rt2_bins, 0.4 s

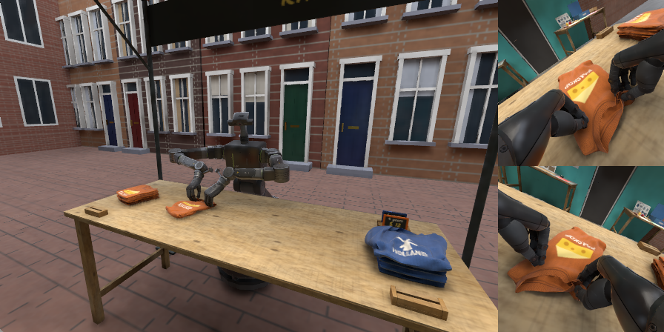R 484 -126 18, 11 25 -96, 99 -14 8, 0, tips 17 44 121, 21 59 125, 5 57 123, -12 55 122, -28 56 109. L 511 -20 22, -4 -27 -96, -92 38 -7, 0, tips 14 -45 125, 21 -51 126, 4 -49 125, -12 -48 122, -28 -49 109. Base. Camera 1568 746 545, -88 -41 -22, -42 91 0

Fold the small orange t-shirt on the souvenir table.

0 128 128 128 128 128 128 255 128 128 128 128 128 128 128 128 128 128 128 128 128 128 128 128 128 136 128 128 128 251 126 148 134 129 113 132 128 119 130 127 122 128 128 122 129 128 128 128
